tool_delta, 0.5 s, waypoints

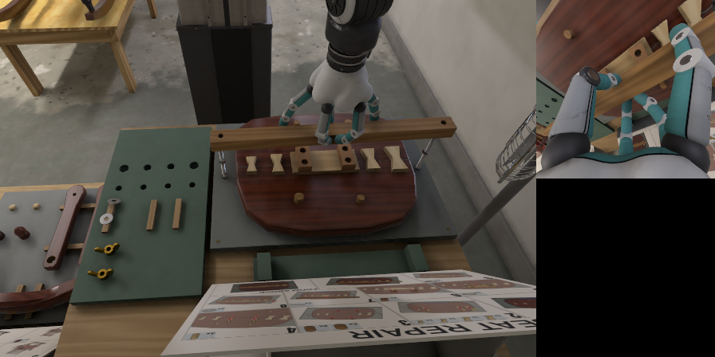R 123 446 462, 1 100 2, 6 2 -100, 29, tips 0 -24 146, 89 -29 145, 11 19 145, -11 19 145, -89 -29 145. Base. Camera 1435, 0 79 61, 100 -1 0

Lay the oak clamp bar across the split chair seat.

R499498504500500500486t500528481i500500500m496476487r504475487l500500500 B500501500
